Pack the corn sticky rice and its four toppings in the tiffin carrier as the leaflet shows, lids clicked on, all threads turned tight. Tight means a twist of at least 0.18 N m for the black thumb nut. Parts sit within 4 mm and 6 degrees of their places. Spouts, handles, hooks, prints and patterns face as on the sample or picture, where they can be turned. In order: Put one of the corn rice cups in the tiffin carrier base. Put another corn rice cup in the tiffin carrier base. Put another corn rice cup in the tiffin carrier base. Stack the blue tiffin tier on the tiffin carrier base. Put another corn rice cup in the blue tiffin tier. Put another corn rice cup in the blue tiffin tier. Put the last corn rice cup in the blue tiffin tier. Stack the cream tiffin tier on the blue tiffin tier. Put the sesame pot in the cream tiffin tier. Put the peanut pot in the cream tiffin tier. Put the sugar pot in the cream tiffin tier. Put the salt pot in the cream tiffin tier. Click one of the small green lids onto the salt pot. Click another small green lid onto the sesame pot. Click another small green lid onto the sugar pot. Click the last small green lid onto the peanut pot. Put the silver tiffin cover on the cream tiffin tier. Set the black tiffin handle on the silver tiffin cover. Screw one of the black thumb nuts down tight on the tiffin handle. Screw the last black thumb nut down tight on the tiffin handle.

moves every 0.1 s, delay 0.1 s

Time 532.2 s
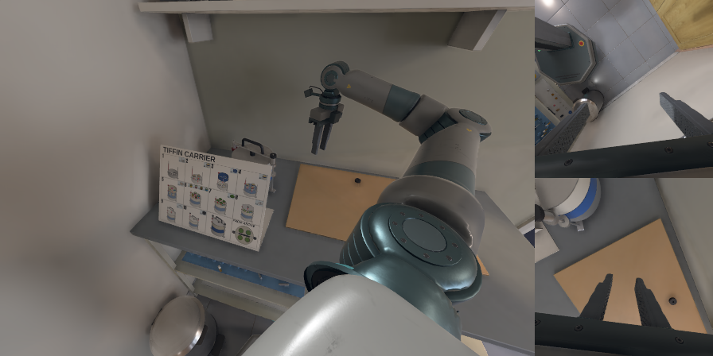C542 R554600403500600499576500565041e615553348 L374570158500600500429500430128e425520092 E455541

R568512508501474500500
R569513508501475500500
R569513508501475499500
R569512508500474499500e517502477
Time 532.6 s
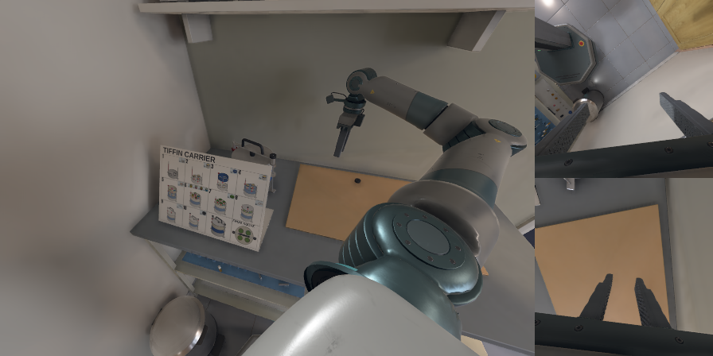C542 R576605406499600500554501584041e624555338 L374570158500600500429500430128e425521092 E455541

R566512508500475499500e513503481
R562511507500476500500e510503484
R553509506501480499500e509501487
R540507504501485499500e505500491
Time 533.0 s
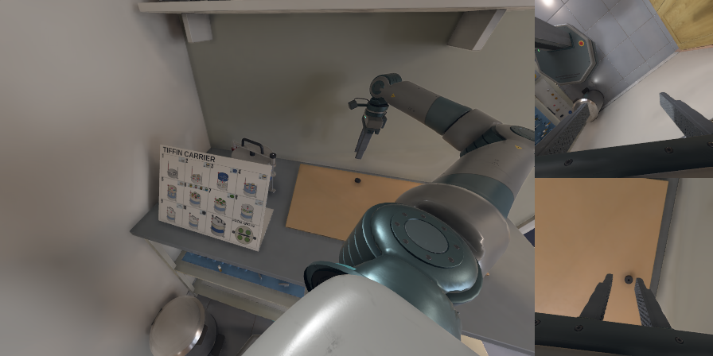C542 R598609409499600499528501596041e629555331 L374570158500600500429500430128e425520092 E455541

R525504502501490499500e503500495
Re501500498
hold
hold
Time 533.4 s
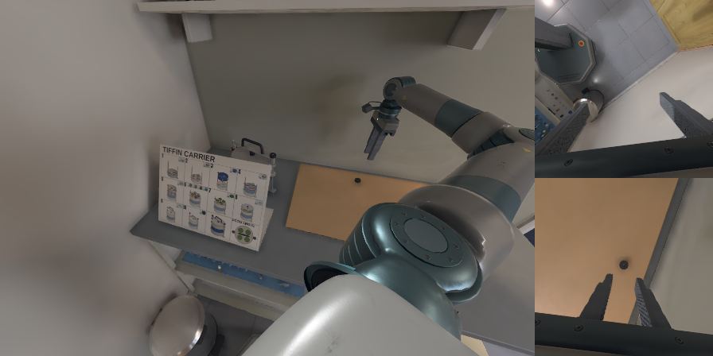C542 R609611410500600500514500599041e630555329 L374570158500600500429500430128e424520092 E455541

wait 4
R499499499
hold
hold
R499499500
hold
hold
R500504499
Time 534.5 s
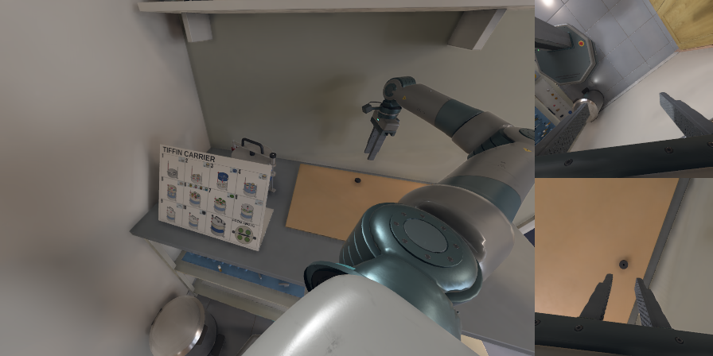C542 R609611410500600500514500599041e630555329 L374570158500600500429500430128e424520092 E455541

R500511499
R500524499
R500535499
R500545499e501505498 Le500500499
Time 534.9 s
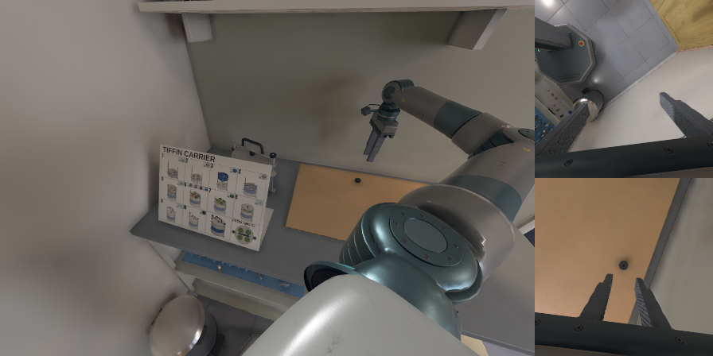C542 R609613410500600500514500599041e630555328 L374570158500600500429500430128e425520092 E455541

R500550499e500506500
R499552499e499506501
R500551499e498505503
R500546499
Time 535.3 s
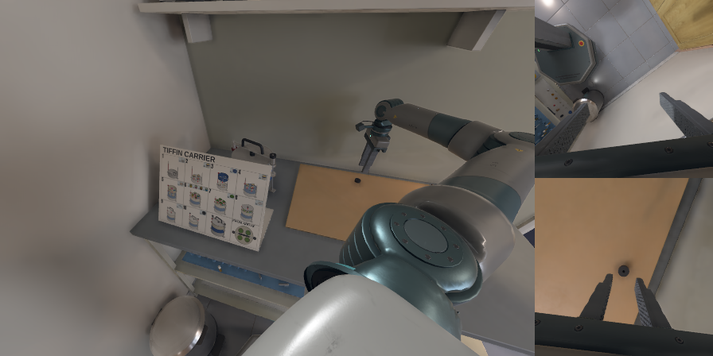C542 R609631410500600500514500599041e630557328 L374570158500600500429500430128e424521092 E455541

R500539499
R499529499
R500520499500501500500
R500510499
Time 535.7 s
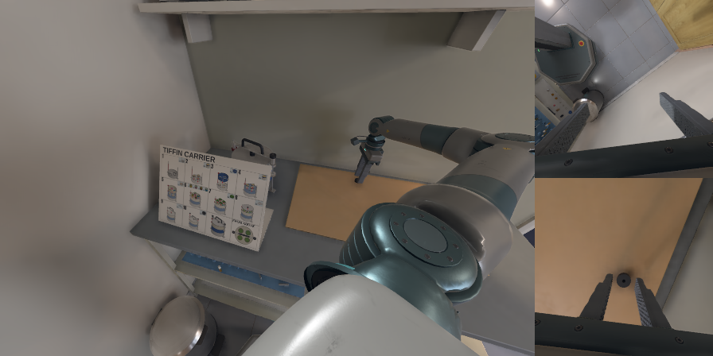C542 R609645410500600500514500599041e629558330 L374570158500600500429500430128e424521092 E455541

hold
hold
hold
R500499499500500500480
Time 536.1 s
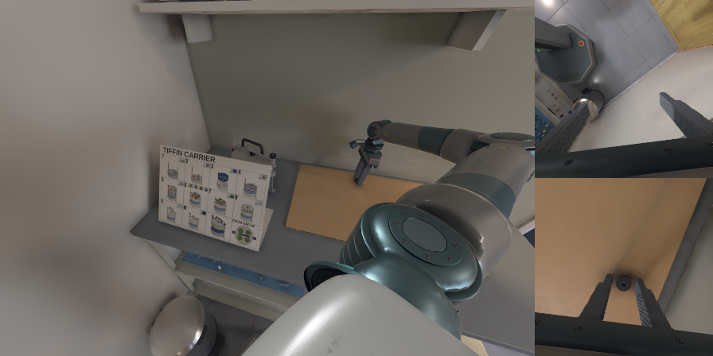C542 R609648410500600500514500599041e629558331 L374570158500600500429500430128e424521092 E455541

hold
hold
hold
R500499500500500500495
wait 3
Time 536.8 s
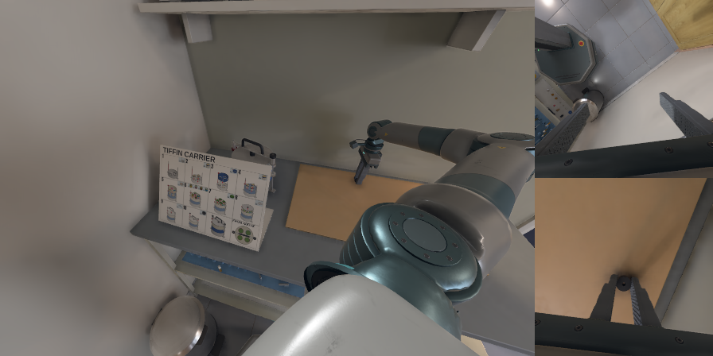C542 R609648410500600499514500599025e629558331 L374570158500600500429500430128e424521092 E455541

R499493499500500500492
R498485499500499500500
R493473500500497500500
R485464501500493500500e501499498
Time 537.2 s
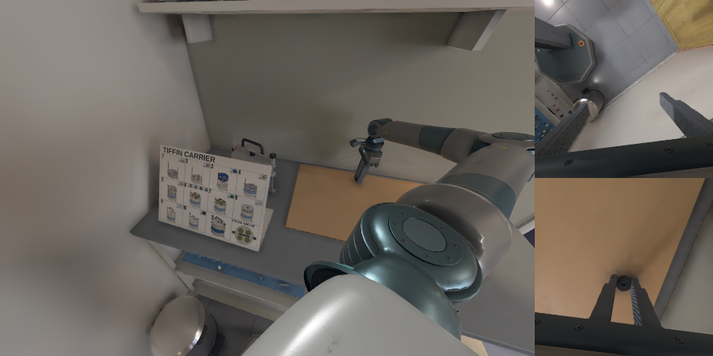C542 R609645410500600499514501599025e629558330 L374570158500600500429500430128e424521092 E455541

R473463503500487500500e497499505
R462466504500481500500e493500511
R454470506500477500500e490499515
R451473506500476500500
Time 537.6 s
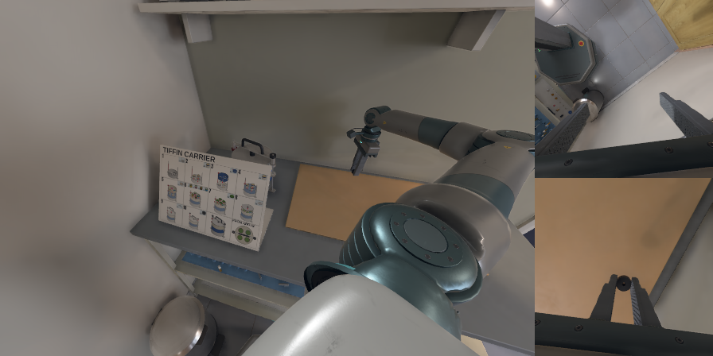C542 R600634411500600500499500600025e629557331 L374570158500600500429500430128e424521092 E455541

R450473506500476500500
R450473506500476500500
R450473506500476500500
R449473506500475500500
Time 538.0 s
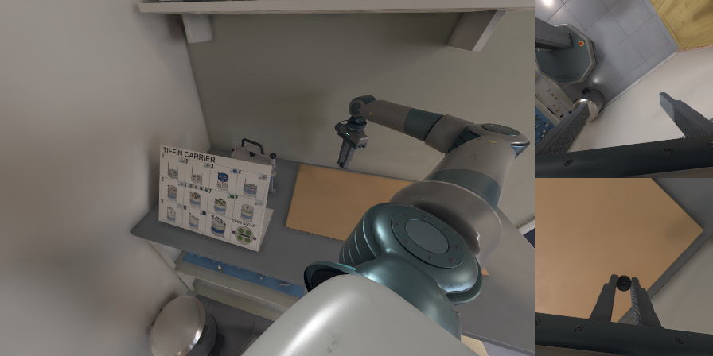C542 R583625413500600500471500596025e624557338 L374570158500600500429500430128e424521092 E455541

R450473505500475500500
R450473505499475500500
R450473505500476501500
R450474506500476501500
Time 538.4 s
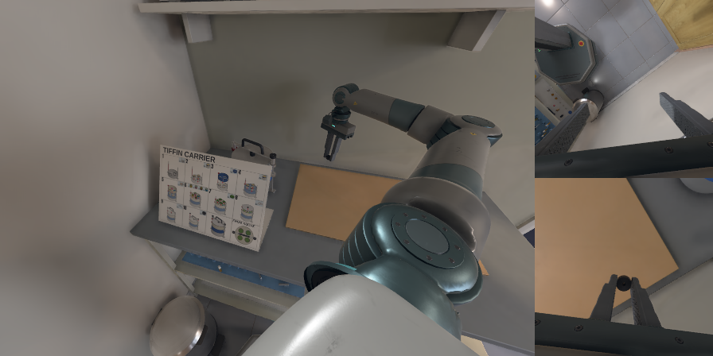C542 R567616415501600500445500584025e617555346 L374570158500600500429500430128e425521092 E455541

R450474505500476500500
R450473506500475500500
R450473505500475500500
R450473505500476500500
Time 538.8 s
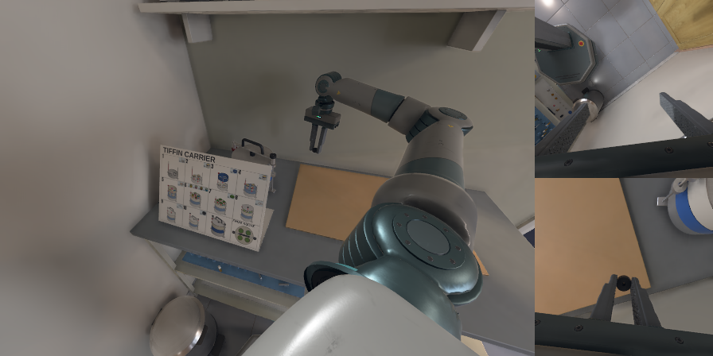C542 R550608418500600500424500565025e608554355 L374570158500600500429500430128e425521092 E455541

R450475505500476500500
R450476505500476500500e462488524
R450477505500475500500
R450478504500475500500
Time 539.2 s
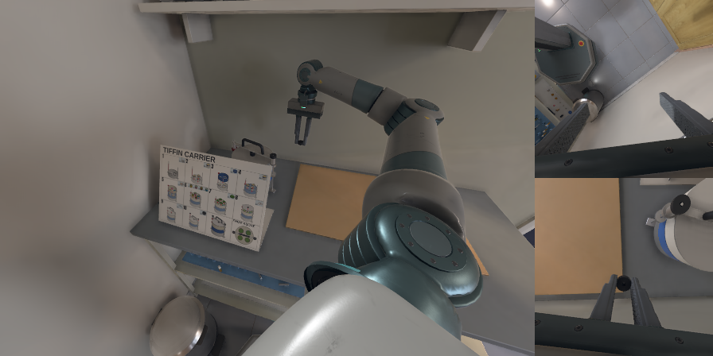C542 R534600420501600500409501541025e597551364 L374570158500600500429500430128e425521092 E455541

R450479504500476501500
R450481503500476501500
R450483503501476500500
R449484503501476500500
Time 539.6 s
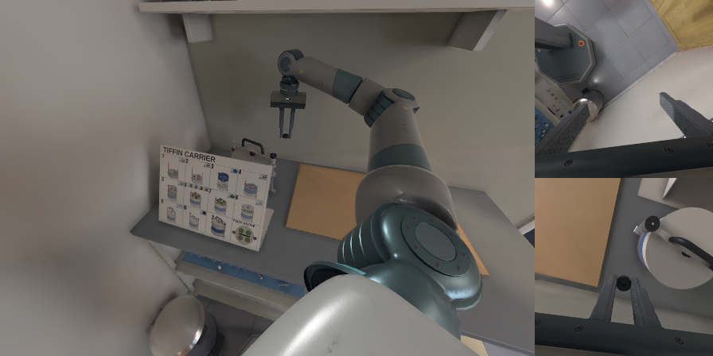C542 R517593421500600499401500514025e584547371 L374570158500600500429500430128e425521092 E455541

R448485503501476500500
R448486503500476500500
R449488503500475500500
R449489502500475500500
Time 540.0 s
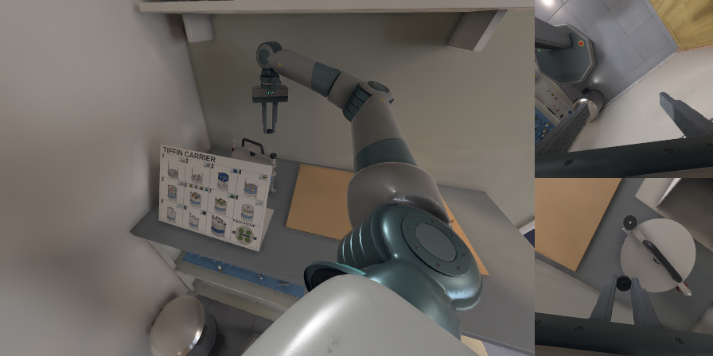C542 R500589423501600500401500486025e569544376 L374570158500600500429500430128e425521092 E455541

R449490502501475501500
R449491502501476501500
R449491502501476501500
R449491502500476500500
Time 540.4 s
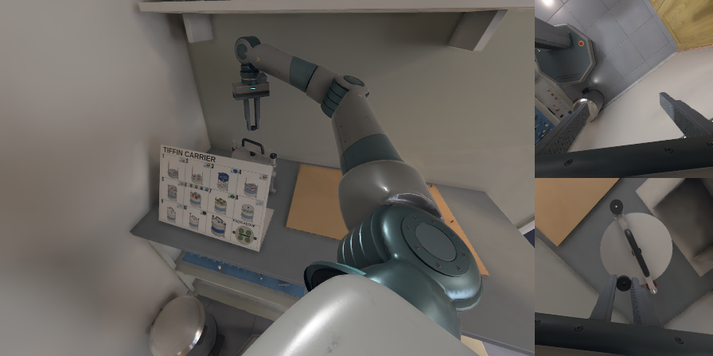C542 R483586424500600500409500459025e553541379 L375570158500600500429500430128e425521092 E455541

R452491502500477500500
R456492502501479500500
R467493501501484500500
R478495500501489500500
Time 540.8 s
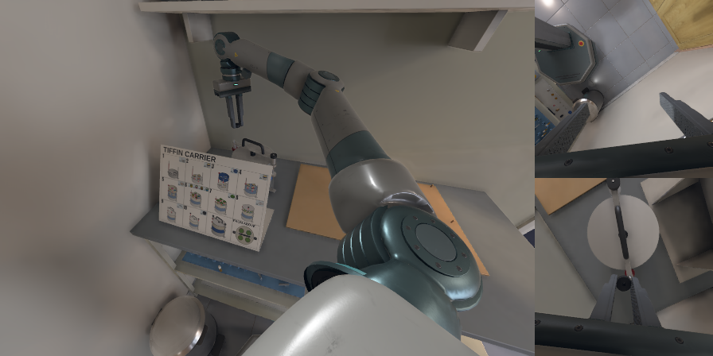C542 R467583425500600500423500437025e537539379 L375570157500600500429500430128e426521092 E455541

R489497500
R496498500
R500499500500499501500
hold
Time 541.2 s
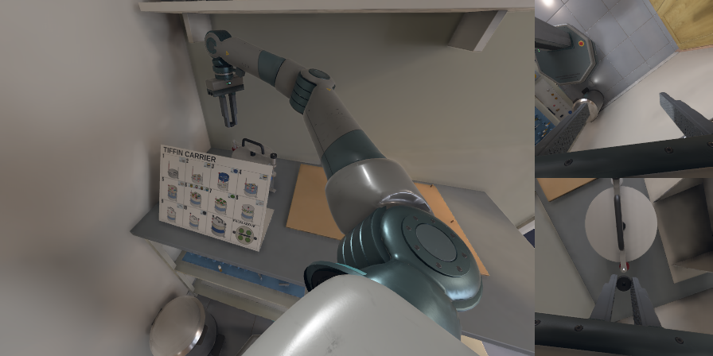C542 R462582425501600500427501431025e530538379 L375570157500600500429500430128e426521092 E455541

hold
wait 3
R503499500
hold
hold
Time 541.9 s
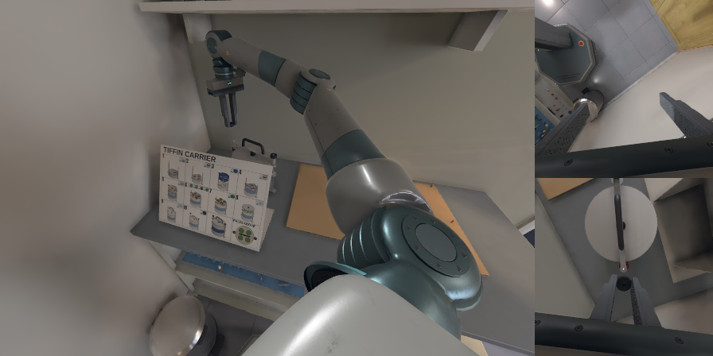C542 R462582425500600500428500431025e530538379 L375570157500600500429500430128e426521092 E455541

hold
hold
R501506499
R501514499
R502527499e503511503
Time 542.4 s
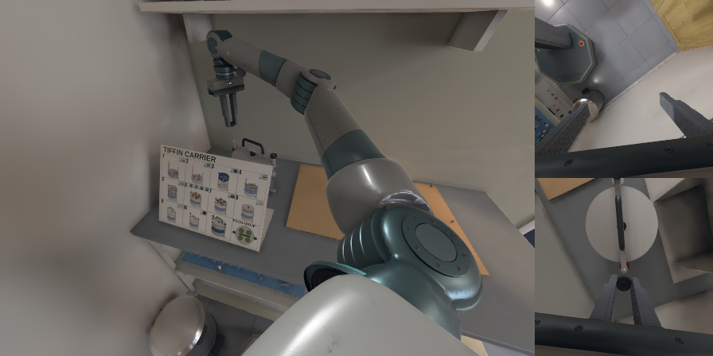C542 R463583425500600500428500431025e531538379 L375570157500600500429500430128e426521092 E455541

R502535499e506514503
R502535499
R501529499
R501522499500500500500
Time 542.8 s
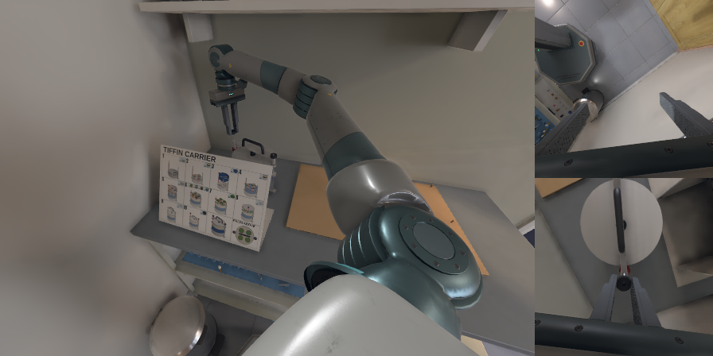C542 R463593425500600500428500431025e533542380 L375570157500600500429500430128e426521092 E455541

R501517499
R501513499
R501511499
hold
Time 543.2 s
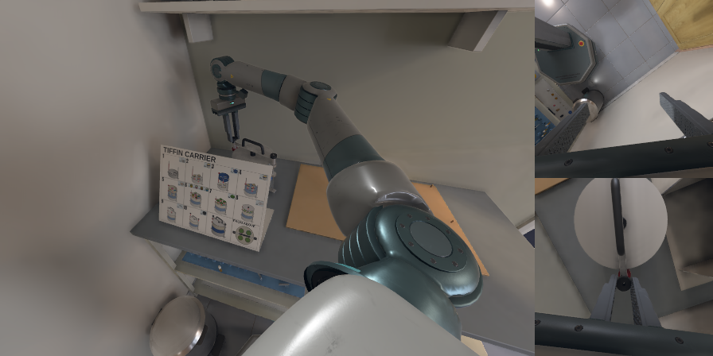C542 R463600425500600500428500431025e534545380 L375570157500600500429500430128e426521092 E455541

hold
R501501500
hold
hold
R501501500500522500500
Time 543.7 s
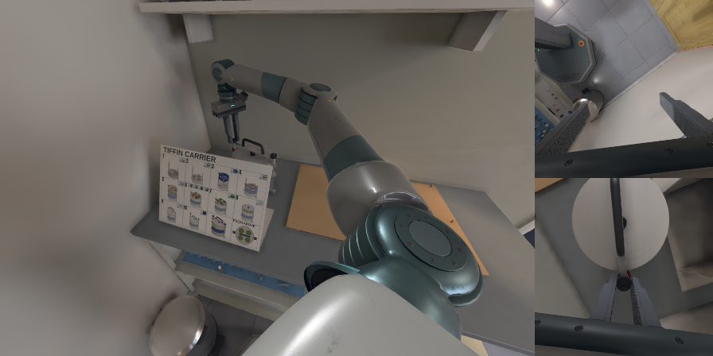C542 R463601425500600500428500431025e534546380 L375570157500600500429500430128e426521092 E455541

R501501500500545500500
R501501500500563500500
R501501500500569500500
R501501500500571500500
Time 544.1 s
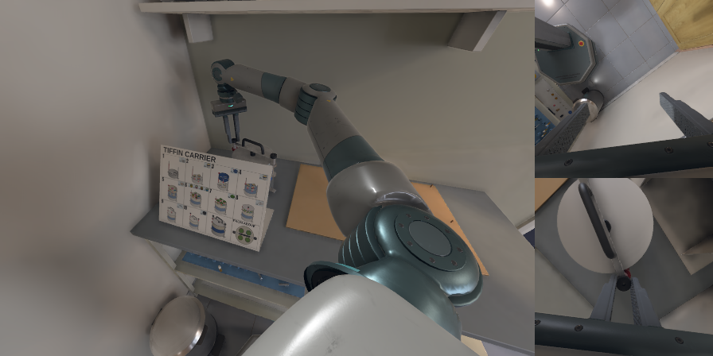C542 R463601425500600500407500463025e534546381 L375570158500600500429500430128e425521092 E455541

R501501500500571500500
R501501500500571500500
R501501500500571500500
R501501500500571500500
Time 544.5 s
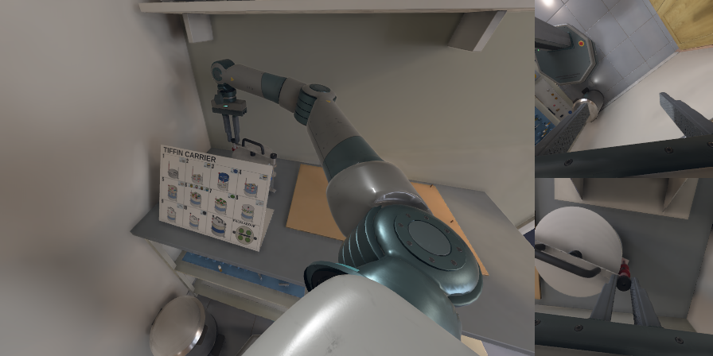C542 R463601425500600500409500541025e534547381 L375570158500600500429500430128e425521092 E455541

R502501500500572500500e500498500
R502501500500572500500
R502501500500572500500
R502501499500571500500
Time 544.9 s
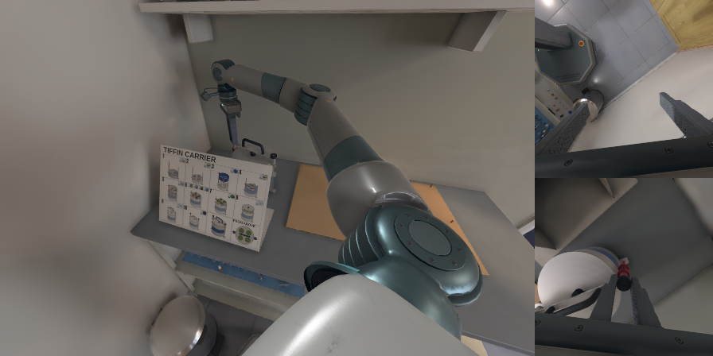C542 R463601425500600500467500594025e534547380 L375570158500600500429500430128e426521092 E455541

R502501499500571500500
R502501499500571500500
R502501499500571500500
R502501499500571500500
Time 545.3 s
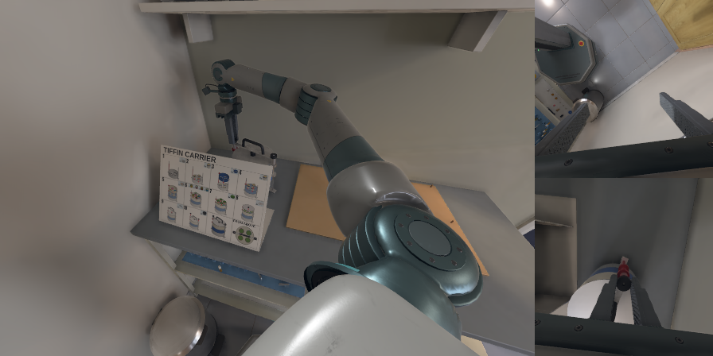C542 R463601425500600500545500589025e534547380 L375570157500600500429500430128e426521092 E455541

R502501499500571500500
R501501499500571500500e498498500
R501501499500571500500
R501501499500571500500
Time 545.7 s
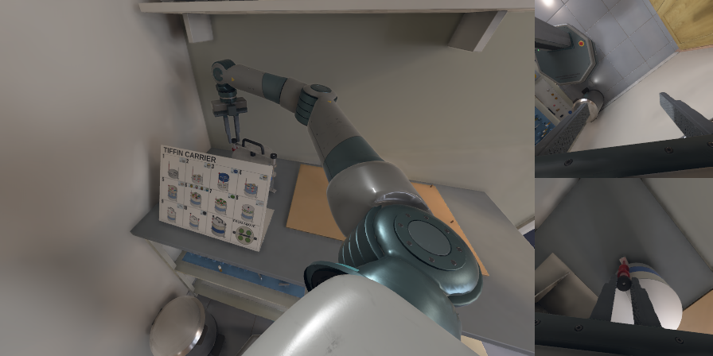C542 R463601425500600500596500529025e535547380 L375570157500600500429500430128e426521092 E455541

R501501499500571500500
R501501499500571500500
R501501499500571500500
R501501499500571500500
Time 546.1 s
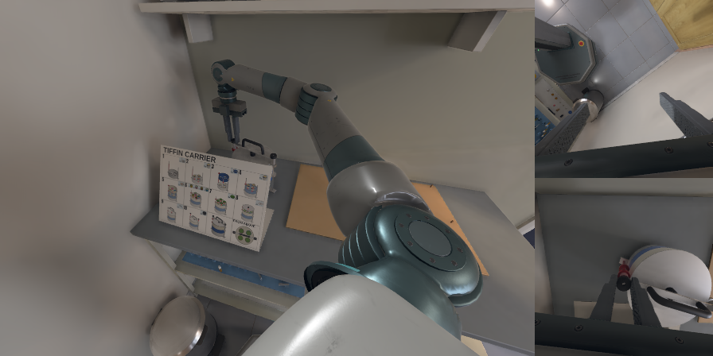C542 R463602425500600500587500451025e534546380 L375570157500600500429500430128e426521092 E455541

R501501499500572500500
R501501499500572500500
R501501499500568500500e497497500
R501501499500549500500
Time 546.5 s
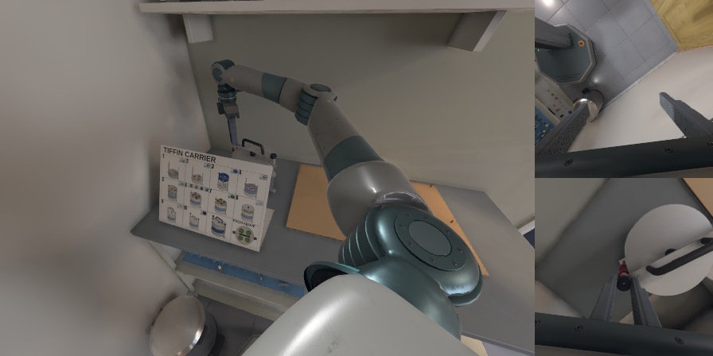C542 R463602425500600500525500403025e534547380 L375570158500600500429500430128e426521092 E455541

hold
hold
hold
hold
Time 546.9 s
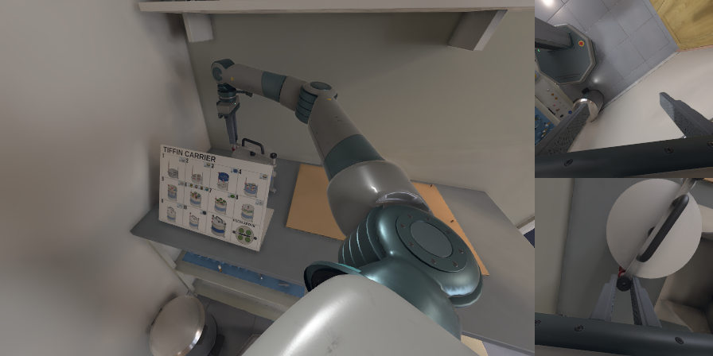C542 R463601425500600500483500401025e534545380 L375570158500600500429500430128e425521092 E455541

hold
R501501500500500500511
hold
hold
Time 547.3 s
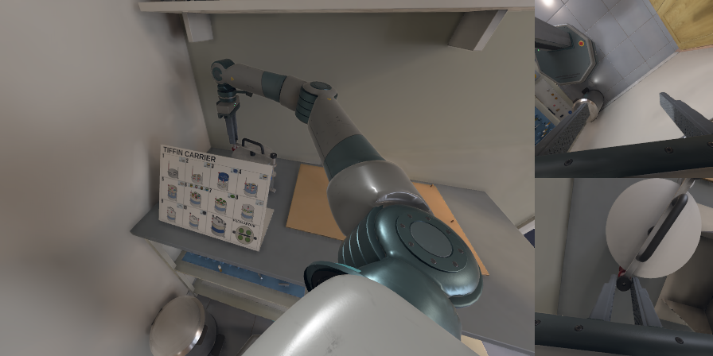C542 R463601425500600500482500402036e534545380 L375570158500600500429500430128e425521092 E455541

R501499499
R501499499500488500500
R501499499500466500500
R501499499500446500500
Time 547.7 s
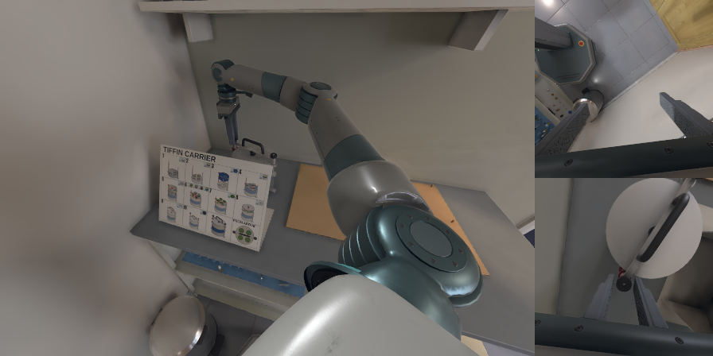C542 R463602425500600500483500402036e534545380 L375570157500600500429500430128e426521092 E455541

R501499499500434500500
R501499500500430500500
R501498500500429500500
R501498500500429500500
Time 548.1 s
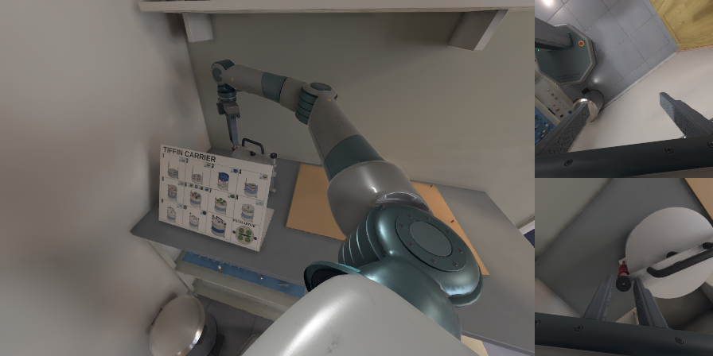C542 R463602425500600500549500413036e534546380 L375570157500600500429500430128e426521092 E455541

R501499499500429500500
R501499499500429500500
R501499499500429500500
R501499499500429500500
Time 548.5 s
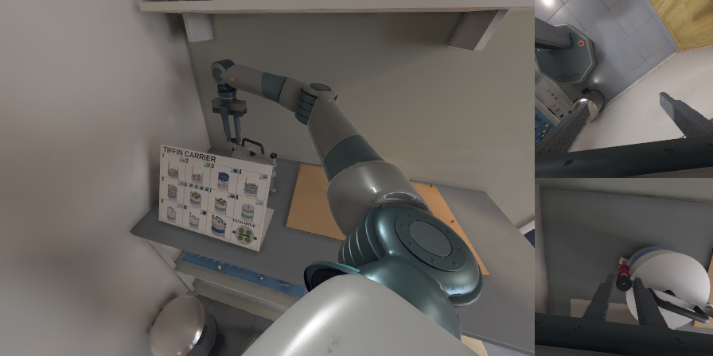C542 R463601425500600500597500476036e534546380 L375570157500600500429500430128e426521092 E455541

R501499499500428500500
R501499499499428500500
R501499500499428500500e498497499
R501499500499429500500
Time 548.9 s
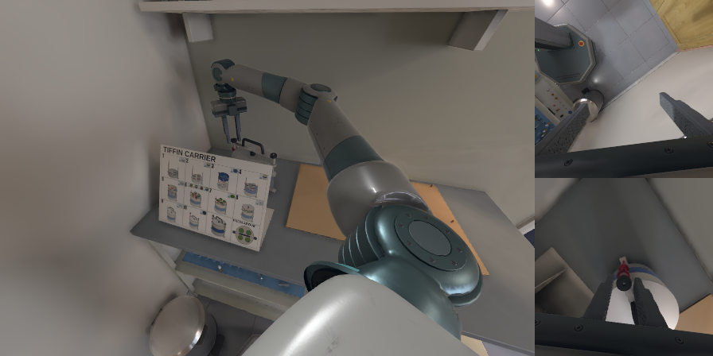C542 R463601425500600500584500555036e534547380 L375570157500600500429500430128e426521092 E455541

R501499500500429501500
R501499499500429501500
R501498499500429501500
R501499499500428500500
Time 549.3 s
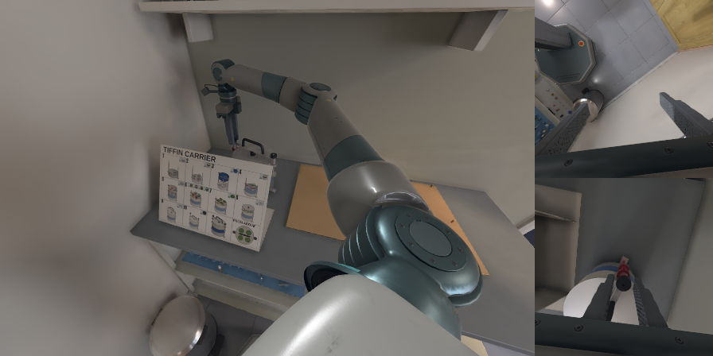C542 R463601425500600500518500598036e534546380 L375570157500600500429500430128e426521092 E455541

R501499499500428500500
R501499499500428500500
R501499500500429500500
R502499500500429500500
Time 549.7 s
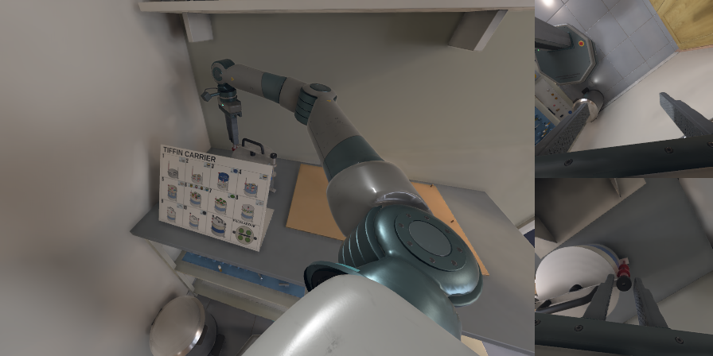C542 R463601425500600500440500580036e534546380 L375570157500600500429500430128e426521092 E455541

R501499500500429500500
R501499499500429500500
R501499499500429500500
R501499499500428500500
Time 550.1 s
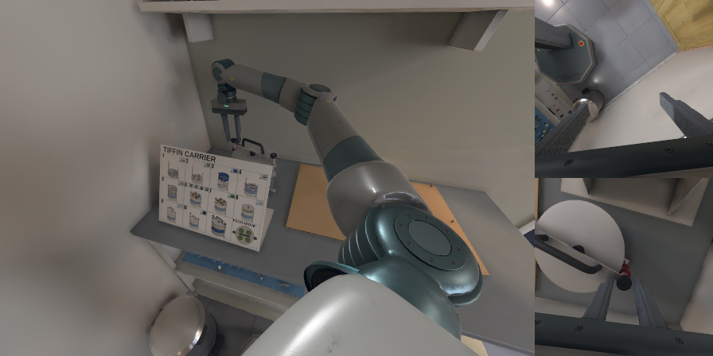C542 R463601425500600500401500511036e534547380 L375570157500600500429500430128e426521092 E455541

R501499500500428500500e500497499
R501499500500441500500
R501498500500463500500
R501499499500483500500
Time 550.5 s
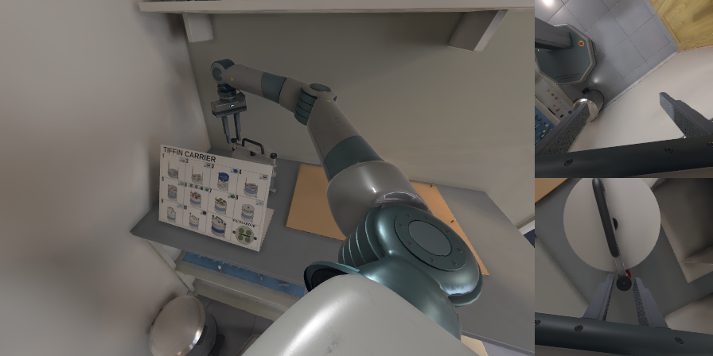C542 R463601425500600500422500437036e534546380 L375570157500600500429500430128e426521092 E455541

R501499499
hold
hold
R502499499500500500493
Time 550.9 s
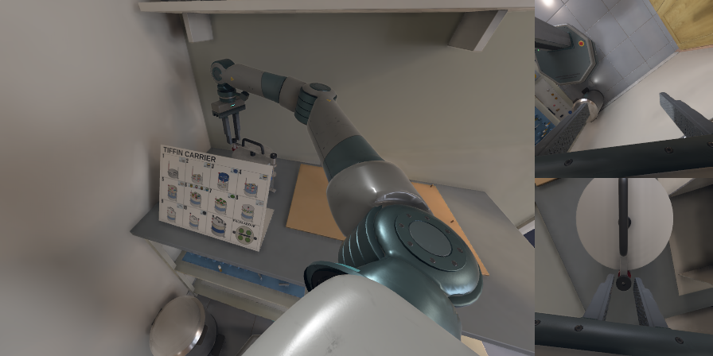C542 R463601425500600500433500426036e534546380 L375570157500600500429500430128e426521092 E455541

hold
hold
R501499500500500500494
hold
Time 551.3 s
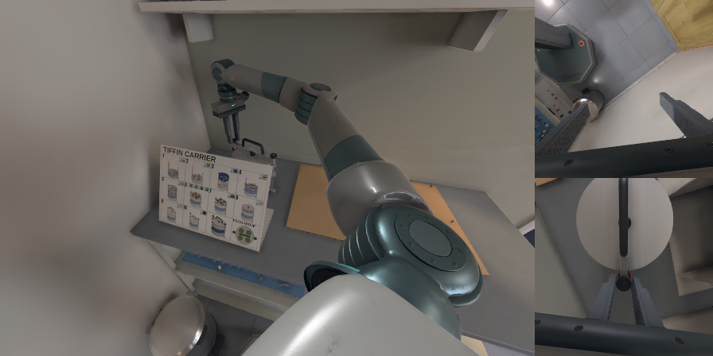C542 R463601425500600500433500426026e534546380 L375570157500600500429500430128e426521092 E455541

hold
R501499500500504500500
R501499500500523500500
R501499500500545500500
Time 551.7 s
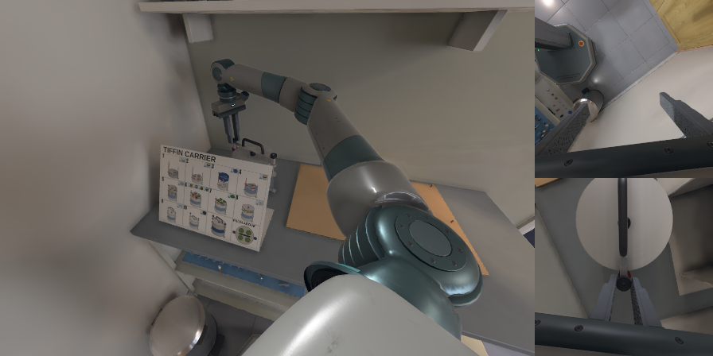C542 R463601425501600500431500427026e534546380 L375570157500600500429500430128e426521092 E455541

R501499500500562500500
R501499500501569500500
R501499500501571500500
R501499500501572500500
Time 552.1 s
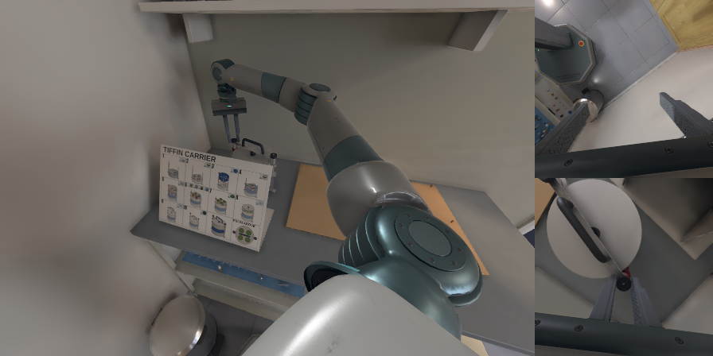C542 R463601425501600500401501486026e534546380 L375570157500600500429500430128e426521092 E455541

R501499500500572500500
R501499500500572500500
R502499500500572500500
R502499500500571500500e499496500
